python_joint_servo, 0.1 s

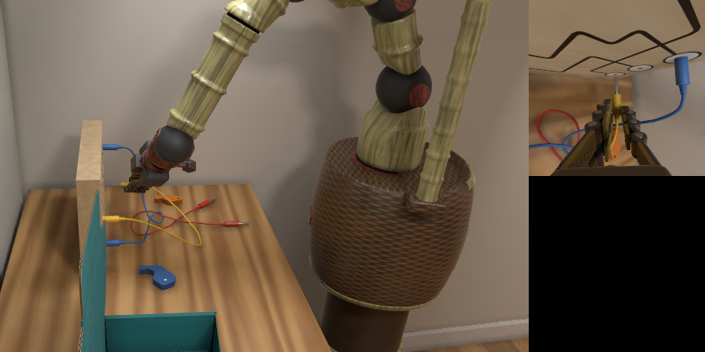R joints -27 23 48 81 -77 47 67, 651 90 103, 47 -57 -68, 22 -67 71, 14. Torso joints 273. Camera 302 1241 734, 2 -90 -44, -99 -8 10
arm.servo_j([-0.464, 0.409, 0.838, 1.409, -1.337, 0.826, 1.165])
arm.gripper.move(0.014)
torso.move(0.273)

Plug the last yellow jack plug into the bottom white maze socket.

arm.servo_j([-0.428, 0.436, 0.864, 1.382, -1.395, 0.801, 1.202])
arm.gripper.move(0.000)
